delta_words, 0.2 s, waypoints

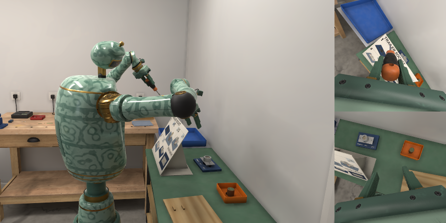R 141 333 1252, 38 88 29, 61 0 -79, 59. L -100 198 1723, 60 76 25, 69 -33 -64, 33. Base. Camera 686, 1 21 98, 100 -4 0

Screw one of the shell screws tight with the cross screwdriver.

R right 0 tipaway 0 L left 1 tipaway 0 close 32 B507500437
